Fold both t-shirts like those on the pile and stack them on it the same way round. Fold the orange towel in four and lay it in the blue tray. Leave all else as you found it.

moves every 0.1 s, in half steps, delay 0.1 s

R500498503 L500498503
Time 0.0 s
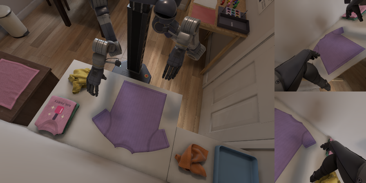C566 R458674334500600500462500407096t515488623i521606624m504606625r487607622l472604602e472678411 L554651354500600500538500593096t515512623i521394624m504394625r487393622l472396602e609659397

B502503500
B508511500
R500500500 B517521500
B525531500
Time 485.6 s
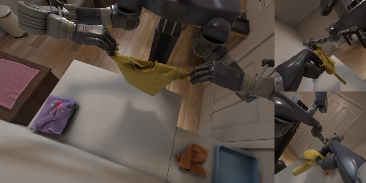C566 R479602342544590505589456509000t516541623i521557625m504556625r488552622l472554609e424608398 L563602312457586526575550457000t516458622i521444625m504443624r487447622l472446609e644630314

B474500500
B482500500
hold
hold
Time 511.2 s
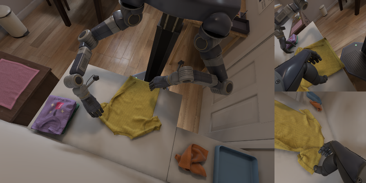C566 R453699306500600501566500425045t516516624i521577625m504577625r488578622l472580610e437652400 L548684342510599497596489473056t515488625i521418625m504418626r487417622l472415610e637661334

R499548496e510514491
R500536500e506508495
R501522501r500497500l500497500
R503510500t500505500i500497500m500499500r500494500l500494500
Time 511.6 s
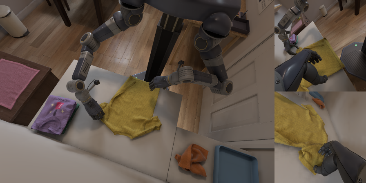C566 R453707305500600500567500425046t515516624i521577625m504577625r488577622l472579610e439654399 L548684342510599497596490473056t515488625i521418625m504418626r487417622l472415610e637661334

Rt500509499i500495500m500498500
R501504499t500513498i500494499m500497499r500496500l500497500
R503504497t500511498i500494499m500496499r500497500l500497500
Rt500508499i500494499m500496500r500497500l500496500
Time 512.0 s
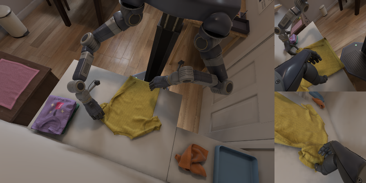C566 R453707304500600500567500425030t515527623i521571625m504573624r488571622l472573610e439654398 L548684342510599497596490473056t515488625i521418625m504418626r487417622l472415610e637661334

R503504500r500497500
Rt500504500i500496500m500497501r500496500l500497500
R503502500t500504499i500496500m500497500l500497500
Ri500496500m500497500r500497500l500496500
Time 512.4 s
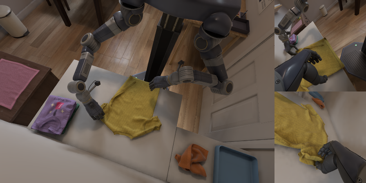C566 R454707304500600499567499425020t515533622i521567624m504569625r488567622l472569610e440654398 L548684342510599497596490473056t515488625i521418625m504418626r487417622l472415610e637661334

R503504500t500503500i500496500m500497500r500497500
R503502500t500503500l501497500
R503502500i500497500m500498500r500497500
Rt500503499i500497499m500497500r500497500l500497500
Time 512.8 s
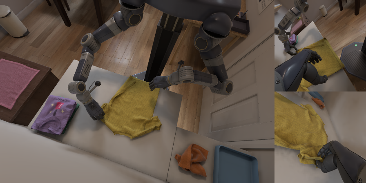C566 R454707303500600499567499425013t516536622i521563624m504566624r488563622l473565610e440654398 L548684342510599497596490473056t515488625i521418625m504418626r487417622l472415610e637661334

R503502500t500503499i500497499r500497500
Ri500497500m500498500l500498500
R503502500
R503502500t500502500m500499500r500499500l500498500
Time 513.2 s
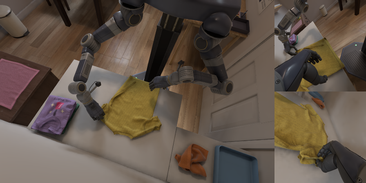C566 R455707303500600499567500425008t516538621i521559624m504562624r488560622l472563610e440654397 L548684342510599497596490473056t515488625i521418625m504418626r487417622l472415610e637661334

R503502500i500498500m500499500r500498500
Rt500502500
R503502500t500502500i500499500m500499501r500498500l500499500
R503502500t500503500i500499500l500498500
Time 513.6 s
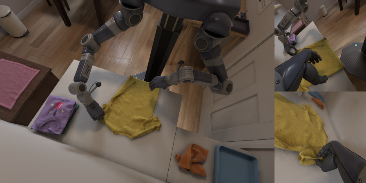C566 R455707302500600500567500425005t516539622i521557624m504561624r488558622l472561610e440654397 L548684342510599497596490472056t515488625i521418625m504418626r487417622l472415610e637661334

R503502500i500499500m500499500
Rt500503499i500498500m500499500r500498500l500498500
Rt500504499m500498500
R501502501l500499500
Ri500498500r500499500l500499500
Rr500499500l500499500
Rt500505498m500499500l500499500
Ri500497499m500498500r500499500l500499500
hold
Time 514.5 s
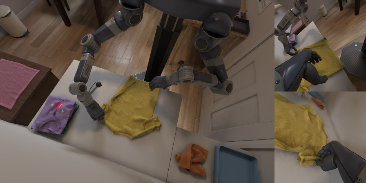C566 R455707302500600500567500425002t516540622i521556624m504558624r488555622l472557610e440654396 L548684342510599497596490473056t515488625i521418625m504418626r487417622l472415610e637661334

hold
R507490499503492503500
R516476496504484504500t500505499
R519466494507482505500
R519466494505482506500r500499500l501499500
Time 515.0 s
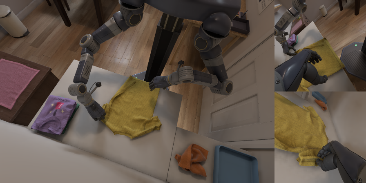C566 R458703301497600503573504432001t516540623i521556624m504557624r488555622l472557610e439651392 L548684342510599498596490473056t515488625i521418625m504418626r487417622l472415610e637661333

R522466494505482506500t500506498i500496499
R523468495507482507500m500498500
R522470494507484507500r500499500
R524472494505484509500l500499500e500468467
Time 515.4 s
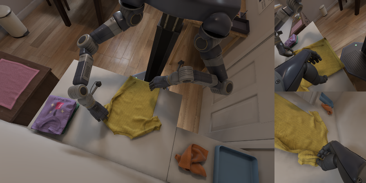C566 R462697300491599506581511443001t516541623i521556625m504557625r488554622l473556610e439645385 L548684342510599497596490473056t515488625i521418625m504418626r487417622l472415610e638661333

R527472491505484509500
R530476491505484509500
R531480493505486509500t500506498
R531484493507486510500
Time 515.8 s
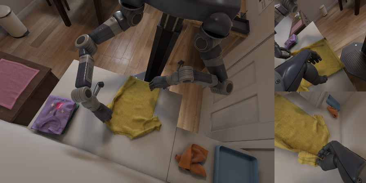C566 R468692298484598509586518453001t516541623i521556625m504557625r488553622l473555610e441639378 L548684342510599497596490473056t515488625i521418625m504418626r487417622l472415610e637661334

R534488490505486512500r500499500
R537494490505484512500
R539498492505482512500
R537500493504482513500
